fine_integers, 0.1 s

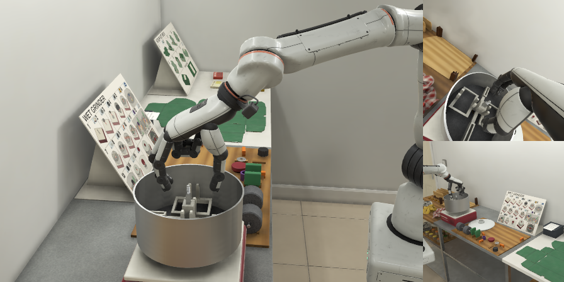R 578 344 1035, 1 -1 -100, 98 20 1, 79, tips 21 17 177, 34 116 178, 9 116 178, -14 57 94, -31 56 85. Base. Camera 266 1207 1541, 27 -87 -41, -95 -30 1
57762,34404,103463,19796,24248,9,7852,2119,1655,17651,3357,11636,17752,884,11637,17755,-1386,5707,9355,-3054,5566,8486,0,0,0

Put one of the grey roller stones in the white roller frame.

56424,30940,106674,19590,24000,-356,8497,2129,1308,17645,3354,11944,17750,881,11945,17754,-1394,5694,9273,-3030,5581,8494,-9,0,1
